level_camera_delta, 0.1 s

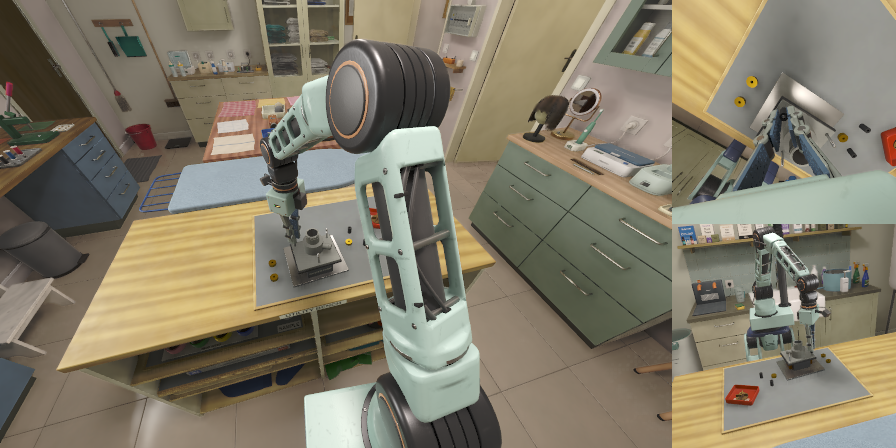R -131 528 499, -1 100 0, 38 0 92, 13. Base. Camera 649, 0 69 72, 100 0 0

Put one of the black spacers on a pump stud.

R500502498500500500495
